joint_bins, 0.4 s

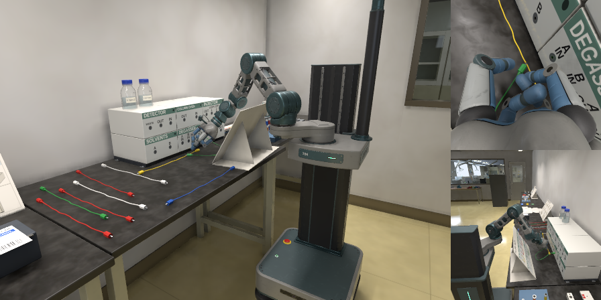R joints 49 64 42 112 -42 6 52, 218 -587 846, 53 -46 -72, -81 -53 -26, 10, tips 0 -41 157, 6 0 149, 0 -12 139, 23 0 98. Torso joints 577. Base. Camera 1312 332 1250, -80 -53 -29, -55 84 -2

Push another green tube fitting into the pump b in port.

130 120 149 115 131 118 127 27 128 128 128 128 128 128 128 128 128 128 128 128 128 128 128 128
